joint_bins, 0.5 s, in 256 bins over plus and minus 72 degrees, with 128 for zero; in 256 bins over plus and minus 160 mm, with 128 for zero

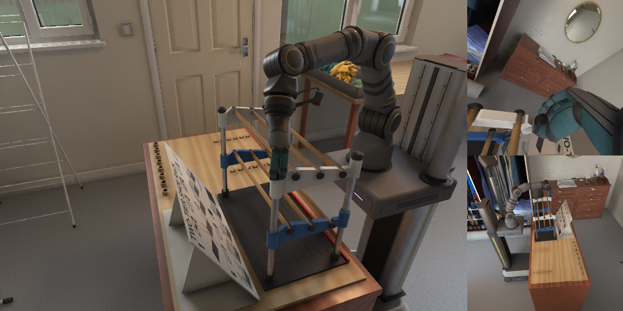R joints -21 23 -3 71 29 60 -50, 523 239 363, 0 0 -100, 50 86 0, 18, tips 12 25 104, 19 53 103, 4 57 102. Torso joints 588. Base. Camera 759 690 704, -25 -82 -51, -95 31 -2

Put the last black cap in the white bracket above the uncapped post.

128 128 128 128 128 128 128 80 128 120 130 128 134 129 128 135 130 128 128 128 128
